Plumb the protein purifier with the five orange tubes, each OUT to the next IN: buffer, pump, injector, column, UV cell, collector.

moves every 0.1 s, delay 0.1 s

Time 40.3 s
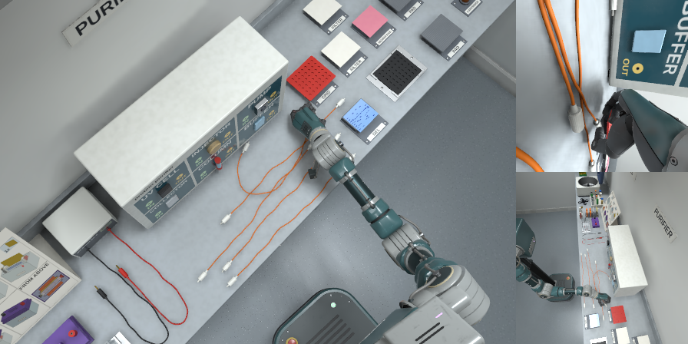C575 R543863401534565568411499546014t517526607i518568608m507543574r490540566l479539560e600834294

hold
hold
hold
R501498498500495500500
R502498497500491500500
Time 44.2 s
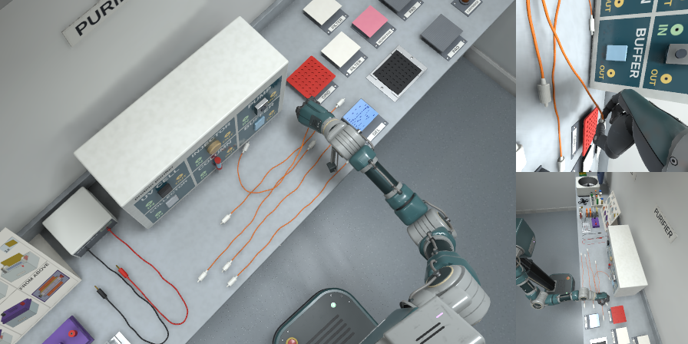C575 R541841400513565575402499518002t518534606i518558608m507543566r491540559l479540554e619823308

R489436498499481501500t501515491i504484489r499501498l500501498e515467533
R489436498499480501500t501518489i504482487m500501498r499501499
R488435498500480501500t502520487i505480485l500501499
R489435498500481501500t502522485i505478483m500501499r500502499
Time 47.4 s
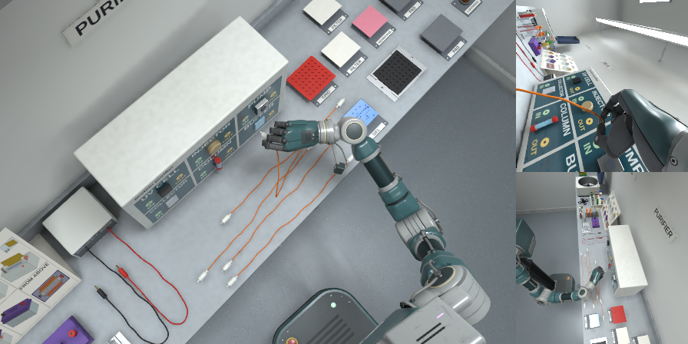C575 R505812363416548526446432451003t517534607i519557609m507545562r490543556l478542551e605828304

R483504516t504523485i505477481
R492499508t504525483i505475479
R497498501500500500500t504522487i505478483m500501499r500500499
Rt503518490i504482487m500501498r500501498l500500499
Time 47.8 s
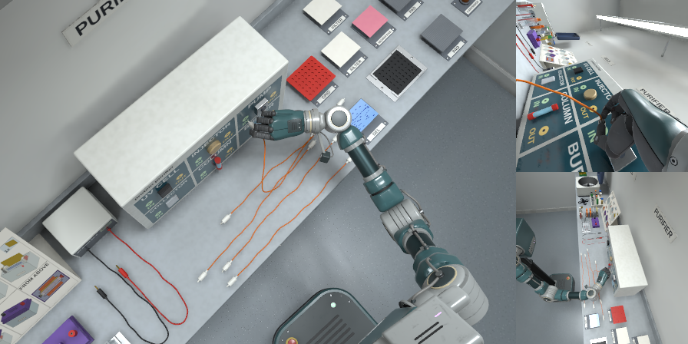C575 R498816371416549526445432451002t517534607i519557609m507545563r490543556l478542551e596825308

Rt502513493i503485490
R500499499t502512494i503487491r500500499
Rm500500501
hold
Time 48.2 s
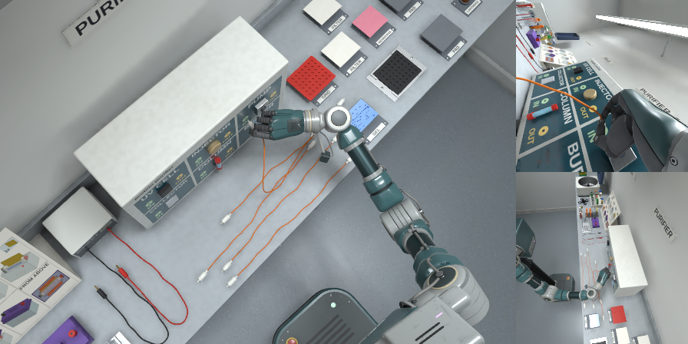C575 R498816371416549525446432451003t517533607i518557609m507546561r490544555l478542550e596825309

hold
R499500499501496501500
R498500501502493502500
R498500502502493502500
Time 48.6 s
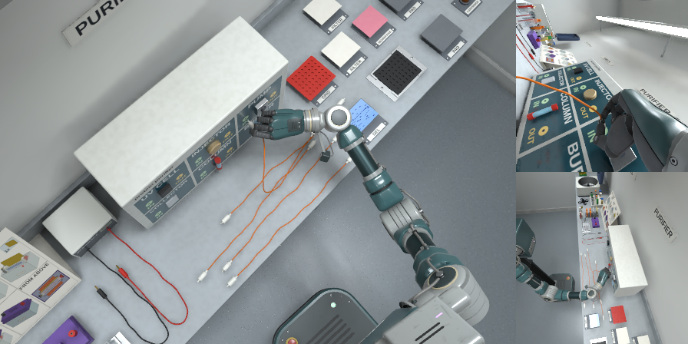C575 R498816371415547523448432448003t518533607i518557609m507546562r490544555l478542550e595824310

R498499501502495501500t501512494m500499500r500500501l500500501
R497499500
R497499501
R497500502
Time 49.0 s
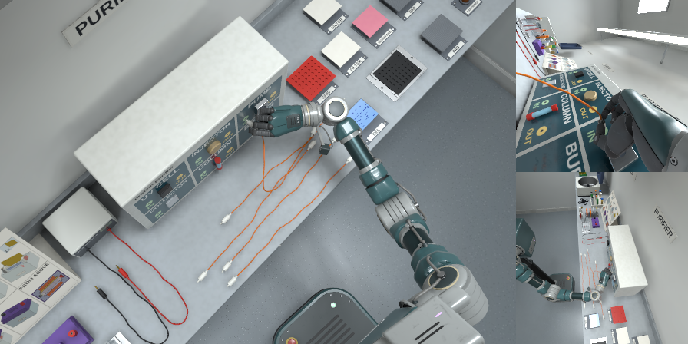C575 R496816372413546519452432444003t518533607i518557609m507545562r490544556l478542550e592822312

R498500502
R498499501500500500500t500513493i503486491
Rt501516491i504484489
Rt501518489i504482487
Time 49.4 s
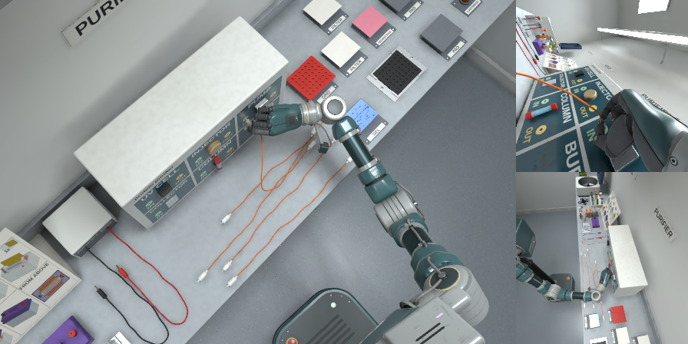C575 R496816373413546518452432444003t518533607i519557608m507545562r490544556l478542551e591821313

Rt502521488i505480485
Rt501523486i505479483
Rt502524485i506478482
Rt502526482i506476480
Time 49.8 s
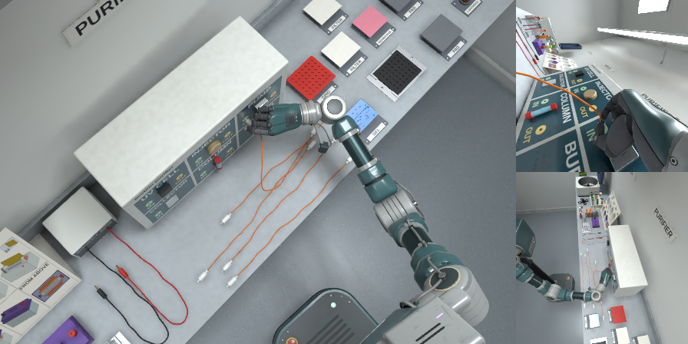C575 R496816373413546518452432444003t518533607i518557608m507545562r490544556l478542551e591821313

hold
R500499498
R503499495
R504499493
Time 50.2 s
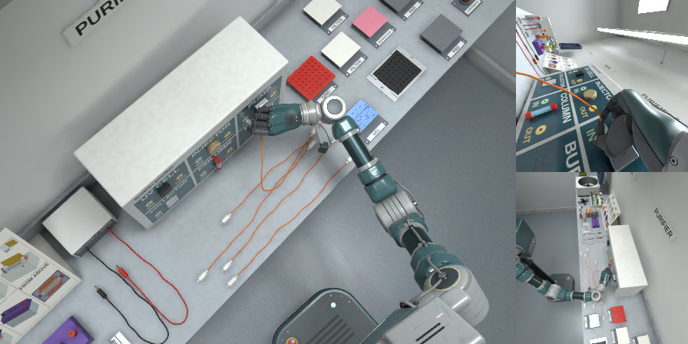C575 R496816373413546518452432444003t518533607i518557608m507545562r490544556l478542551e592822313

R502498493t501524484i505478482
R499498496t500520488i504481486m500501499r500500499l500500499
R497499499t500515491i503484489m500501498r499501498
R496499502t500512493i502487491m500501499r499500499
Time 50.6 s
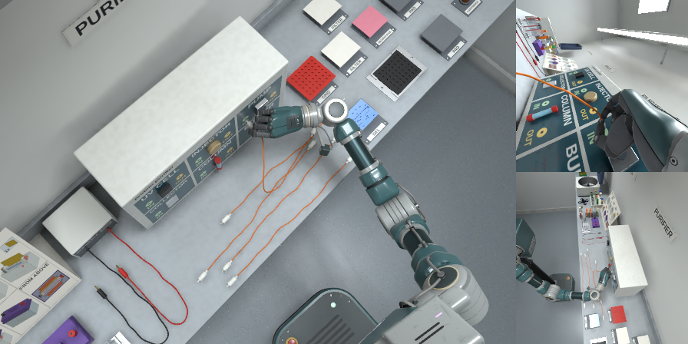C575 R496816371413546519452432444003t517534607i519557608m507545562r490544555l477542550e592822312

R496499503l501500500
R498500502i501487491m500499501r500500501l501500501
R498499501t502513493i500486490r500500501
Rt502516491i500483488m500499501
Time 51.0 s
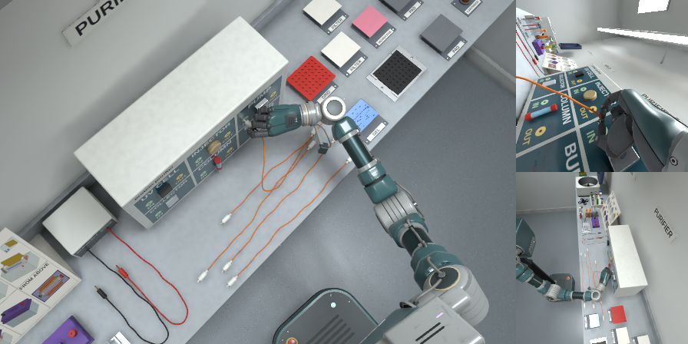C575 R496816372413546518452432444002t516534606i521557608m507545561r489544555l478542550e591822313

Rt503519489i503480486
Rt503521487i505478484
Rt503523486i505477482
Rt503524484i505476481
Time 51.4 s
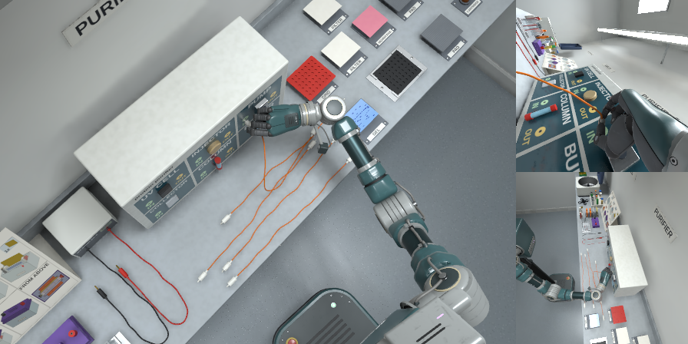C575 R496816372413546518453432444003t517534606i519558608m507545562r490544556l478542551e591821313

Rt503525483i506475480
R499500500
R502500496
R505499494
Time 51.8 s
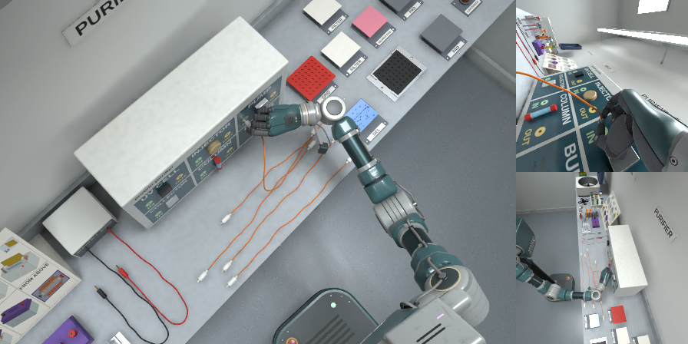C575 R495816372413546518452432444002t518534607i519558608m507545562r490544556l478542551e592822312

R506498496t502523485i505477482
R505498500t502519489i504480486m500501499r500500499l500500499
R500499502t501515492i503484489r500501498
R496499503t501512494i503486491r500500499
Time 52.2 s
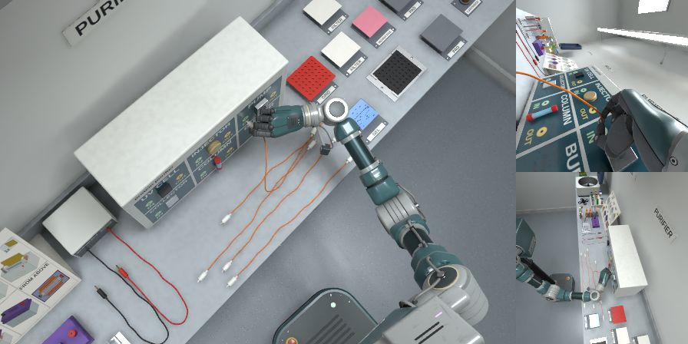C575 R497816372413546519452432444003t518534607i519557609m507545562r490544555l478542550e593822312

R496500502l501500500
R497500502m500500501r500500501l501500501
Rt501513493r500500501
Rt501516491i504484489
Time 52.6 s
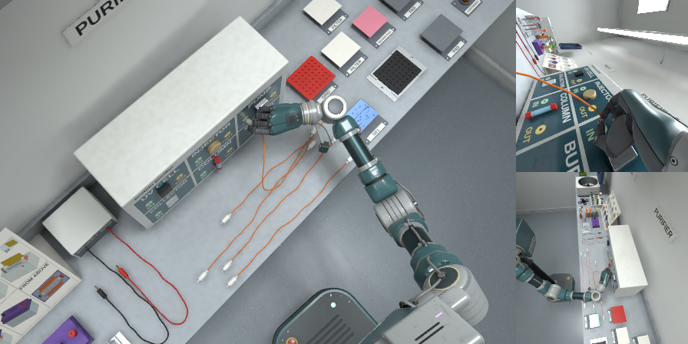C575 R496816374413546518453432444003t518533607i518557608m507546562r490544555l478542550e591821313

Rt501518490i504482487
Rt502521488i505480485m500499501
Rt502524485i505477482
Rt502525484i505477481
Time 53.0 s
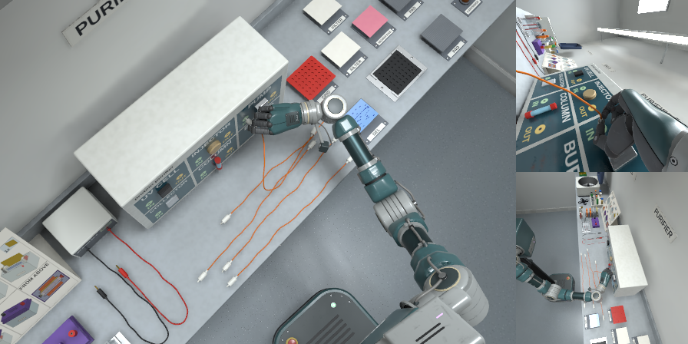C575 R496816374413546518452432444003t518533607i519557608m507545562r490544556l478542550e591821313

Rt503526483i506476480
hold
hold
R498500501
